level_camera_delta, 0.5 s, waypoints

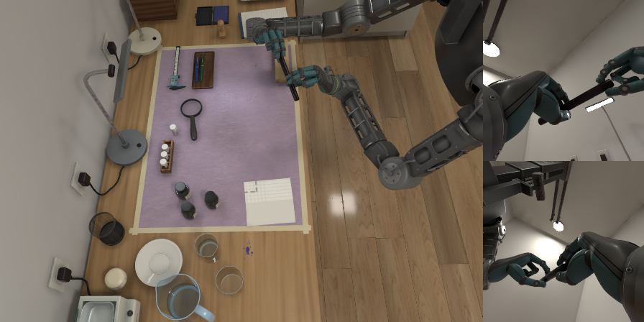R 57 977 897, 27 16 -95, 9 -99 -13, 11, tips 15 31 125, 24 58 126, 6 57 125, -10 40 65. L 88 991 802, -97 1 -23, -3 98 17, 12, tips 15 -32 124, 24 -59 126, 6 -60 125, -10 -43 56. Base. Camera 1243, -6 88 47, 100 7 0

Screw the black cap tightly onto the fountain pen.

R500500500529517399489t500505499i499496499m500498500r500501497 L500500500500500500488t503485496i498507498m500505498r500500500 B500500500
